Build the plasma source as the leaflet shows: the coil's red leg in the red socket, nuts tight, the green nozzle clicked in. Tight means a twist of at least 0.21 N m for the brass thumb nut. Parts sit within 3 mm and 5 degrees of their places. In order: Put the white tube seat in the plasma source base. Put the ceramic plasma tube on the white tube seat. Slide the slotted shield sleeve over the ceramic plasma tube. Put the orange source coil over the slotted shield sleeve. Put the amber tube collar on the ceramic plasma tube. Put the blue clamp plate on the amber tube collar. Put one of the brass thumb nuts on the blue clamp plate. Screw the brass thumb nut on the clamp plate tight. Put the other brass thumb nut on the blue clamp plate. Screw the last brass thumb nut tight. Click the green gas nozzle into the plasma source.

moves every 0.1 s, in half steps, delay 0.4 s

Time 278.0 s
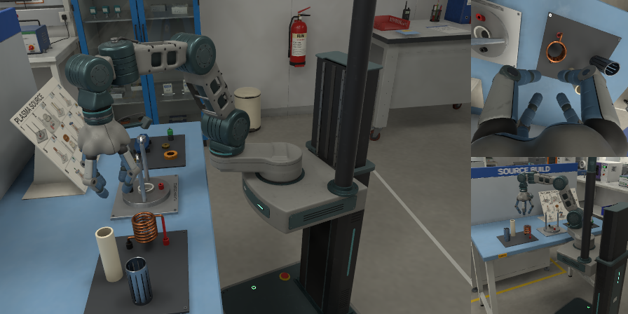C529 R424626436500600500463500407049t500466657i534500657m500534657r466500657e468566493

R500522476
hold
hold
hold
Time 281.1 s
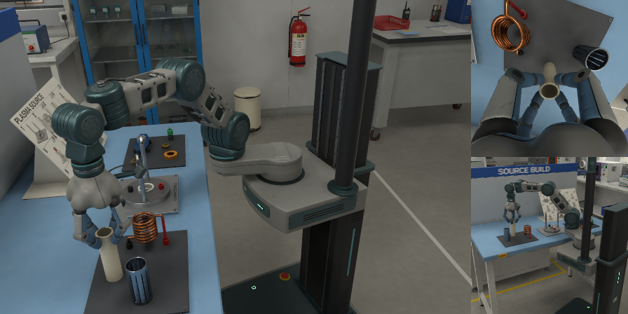C529 R424642414500600500462500407033t500474657i526500657m500526657r474500657e463575475

R498500500
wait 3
R500478502
R500456506
R496436526t500507497i487500494m500488494r513500494
R491430552t500508497i486500494m500487494
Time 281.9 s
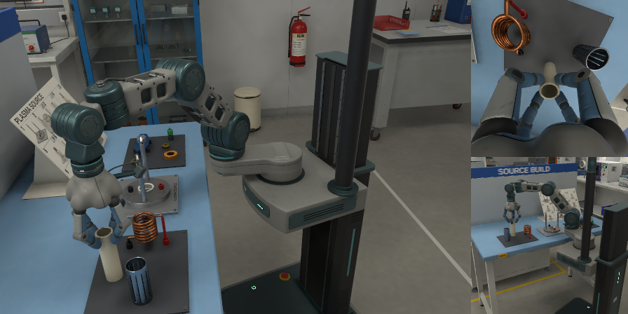C529 R424642414500600500462500407033t500474657i526500657m500526657r474500657e463576475

R483446580500502500500t500509496i484500493m500485493r515500493
R480470600t500510495i482500492m500483492r517500492
R480484610502502500500
R482484612502502500500t500510496
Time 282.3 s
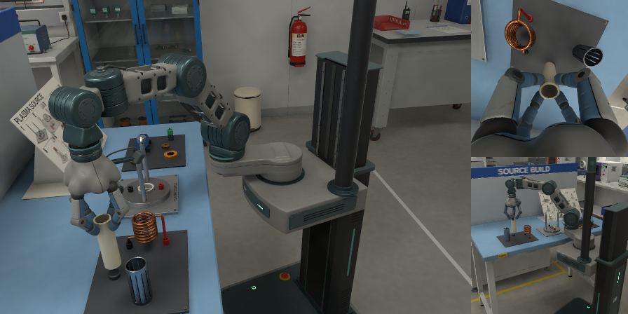C529 R424633418500600500462500407033t500474657i526500657m500526657r474500657e463574477

R482484610
R480484608500502500500
R480486608
R480486610502504500500
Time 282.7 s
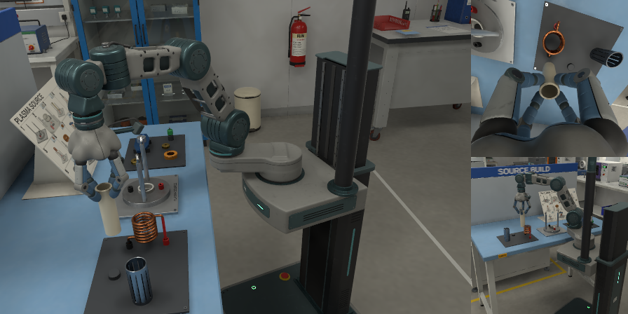C529 R420626439500600500461500408033t500474656i525500657m500526657r474500657e465568492

R482486610
R486486610
R502488610500502498500
R520490606
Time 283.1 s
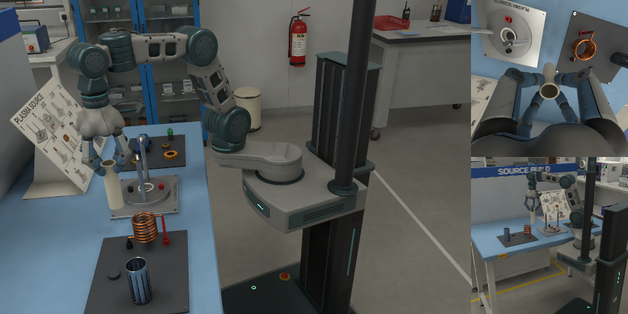C529 R416624462499600499460499408033t500474656i525500657m500526657r474500657e469563508

R546496589
R559504569
R549518541
R524526520
